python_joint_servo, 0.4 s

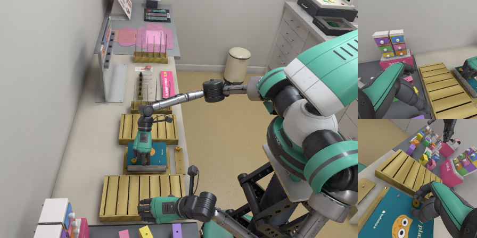R joints 61 38 -58 65 96 -71 -66, 562 -193 36, -1 -1 -100, 19 98 -1, 23, tips 15 28 124, 24 66 126, 6 66 125, -10 40 66, -21 39 60. L joints 31 24 -14 107 44 -77 37, 547 114 171, 1 -56 -83, -100 0 -1, 96, tips 15 12 123, 21 -106 124, 4 -106 125, -13 -107 122, -28 -104 102. Torso joints 301. Base. Camera 640 631 1001, -18 -73 -65, -98 16 9
right.servo_j([1.061, 0.671, -1.019, 1.131, 1.683, -1.231, -1.150])
right.gripper.move(0.023)
right.move_thumb(0.015, 0.028, 0.124)
right.move_index(0.024, 0.066, 0.126)
right.move_middle(0.006, 0.066, 0.125)
right.move_ring(-0.010, 0.040, 0.066)
right.move_little(-0.021, 0.039, 0.060)
left.servo_j([0.536, 0.418, -0.239, 1.873, 0.767, -1.351, 0.650])
left.gripper.move(0.096)
left.move_thumb(0.015, 0.012, 0.123)
left.move_index(0.021, -0.106, 0.124)
left.move_middle(0.004, -0.106, 0.125)
left.move_ring(-0.013, -0.107, 0.122)
left.move_little(-0.028, -0.104, 0.102)
torso.move(0.301)
base.move(0.000, 0.000, 0.000)

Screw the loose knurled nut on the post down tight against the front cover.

right.servo_j([1.030, 0.754, -1.051, 1.275, 1.628, -1.078, -0.899])
right.gripper.move(0.018)
right.move_thumb(0.015, 0.031, 0.124)
right.move_index(0.024, 0.064, 0.125)
right.move_middle(0.006, 0.063, 0.125)
right.move_little(-0.021, 0.039, 0.059)
left.servo_j([0.535, 0.418, -0.239, 1.874, 0.768, -1.350, 0.649])
